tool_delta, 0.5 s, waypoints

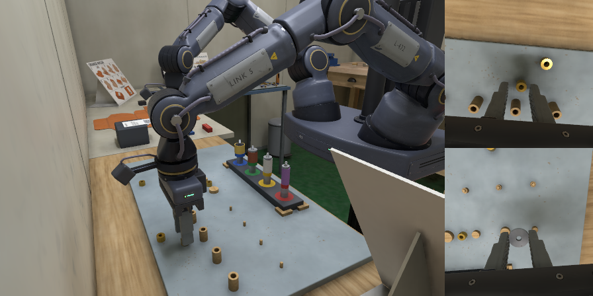R -121 269 738, 0 100 0, -43 0 90, 27. L -81 328 416, 1 100 0, -43 0 90, 29. Base. Camera 1174, -1 37 93, 100 3 0

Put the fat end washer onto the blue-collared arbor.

R400452466500499500473 L500500500500500500500 B500500500
